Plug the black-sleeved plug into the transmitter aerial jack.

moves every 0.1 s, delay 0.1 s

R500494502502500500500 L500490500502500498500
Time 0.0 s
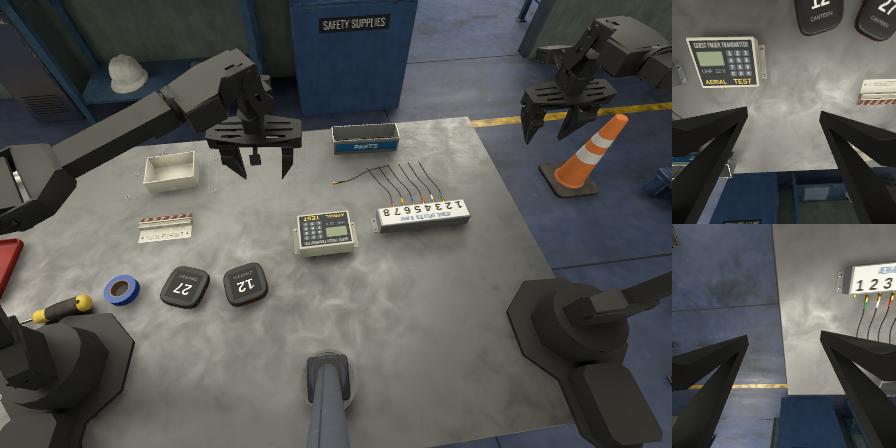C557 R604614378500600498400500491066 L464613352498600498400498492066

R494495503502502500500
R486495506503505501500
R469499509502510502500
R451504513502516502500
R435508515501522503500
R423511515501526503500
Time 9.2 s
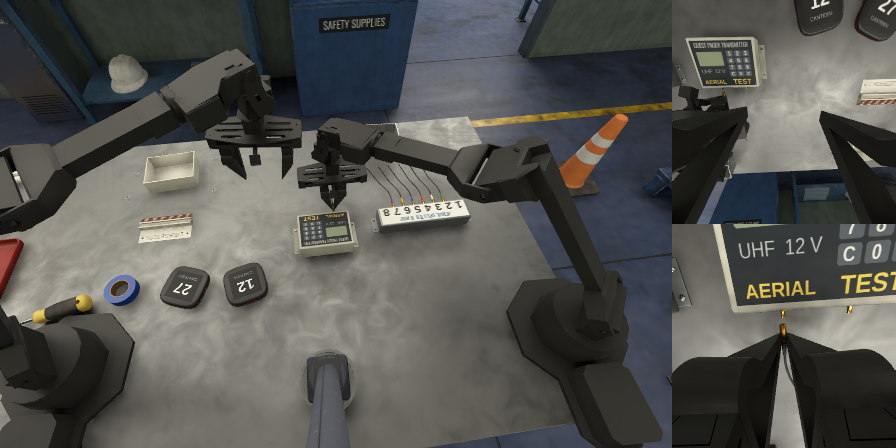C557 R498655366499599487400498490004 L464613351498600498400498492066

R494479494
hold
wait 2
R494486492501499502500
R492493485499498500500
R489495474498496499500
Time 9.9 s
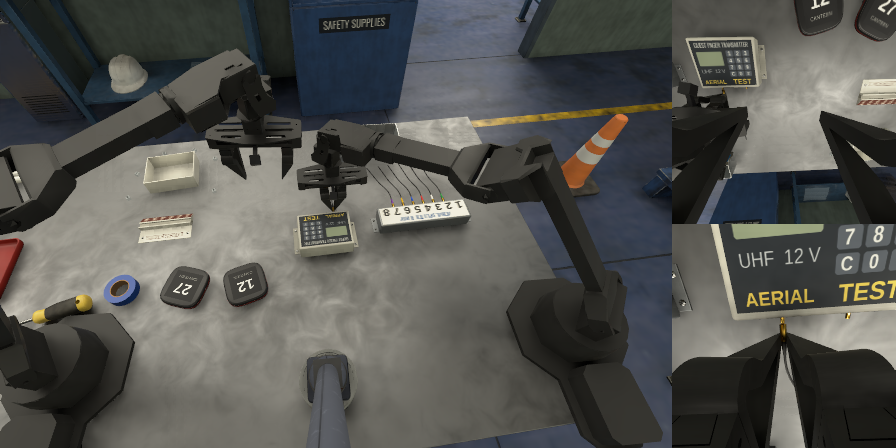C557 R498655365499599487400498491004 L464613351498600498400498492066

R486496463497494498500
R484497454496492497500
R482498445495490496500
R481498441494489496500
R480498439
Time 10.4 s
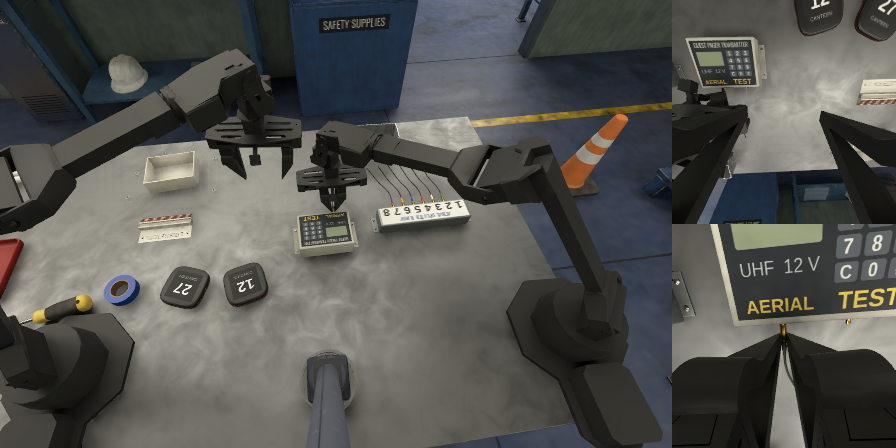C557 R498655363501599487400500491004 L464613351498600498400498492066

R480498440494489497500
hold
hold
R485492465497493500500
R491487489500497502500
R495487502501499503500
R498488510502501504500
R499488512
R498488510
R494487494501499502500
R490487481499496501500
R491486486500497502500
R493485495501499503500
R494485497
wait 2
R494485497501499503517
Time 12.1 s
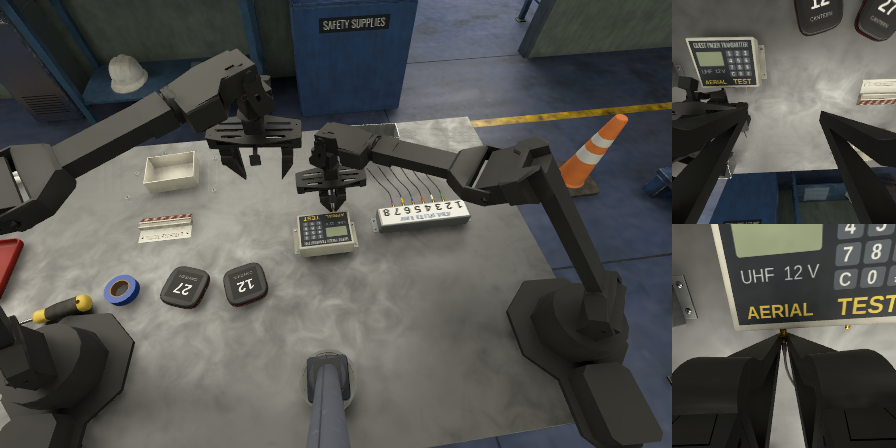C557 R498655363502599487400501490005 L464613351498600498400498492066

hold
hold
hold
R495479503503500504500
R495468509504501505500
R496459513
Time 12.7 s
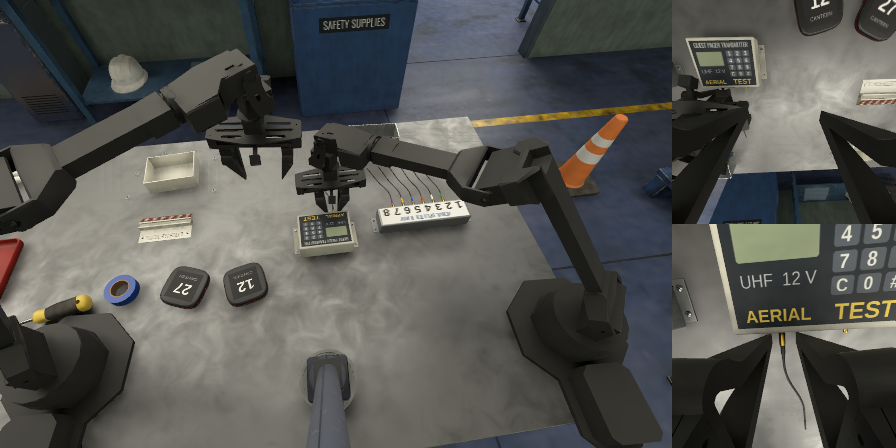C557 R498655362502599486400501490022 L464613351498600498400498492066

R497451516503501504500
R498444519502501503500
R497437522
R497442522
R498454519
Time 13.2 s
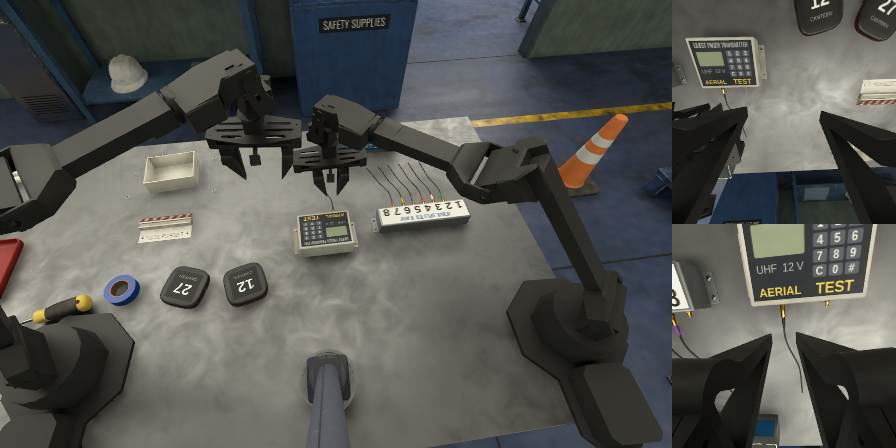C557 R497641367502599487400500491022 L464613351498600498400498492066

R500466514
R500477509
hold
hold
hold
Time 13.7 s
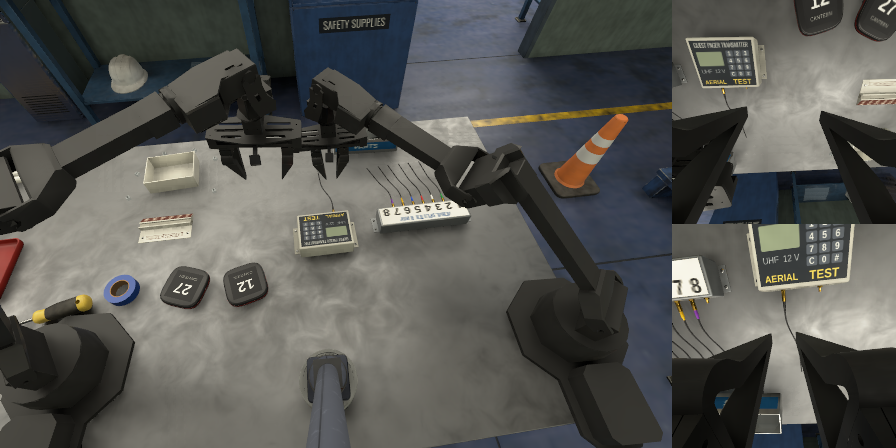C557 R497633370502599487400501491022 L464613351498600498400498492066

hold
hold
hold
hold
hold
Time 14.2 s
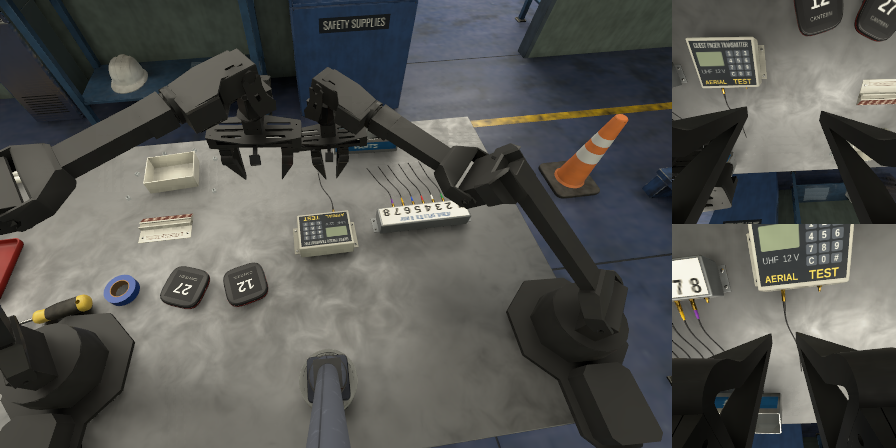C557 R497633370502599487400501491022 L464613351498600498400498492066

hold
hold
hold
hold
hold
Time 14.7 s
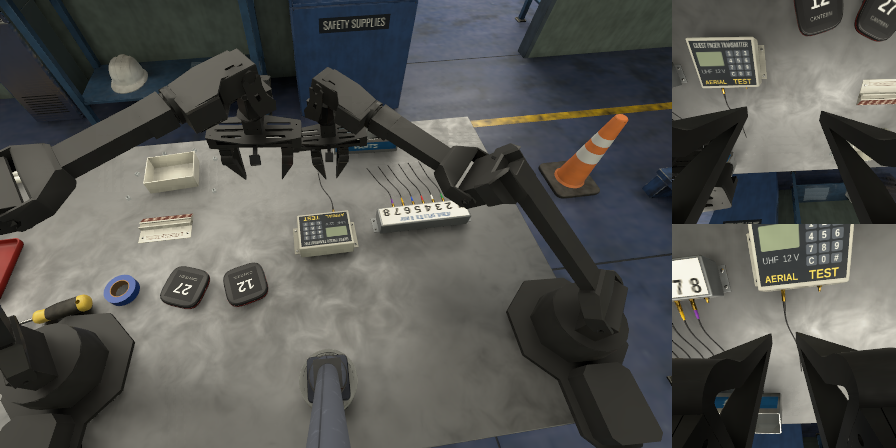C557 R497633370502599487400501491022 L464613351498600498400498492066

done
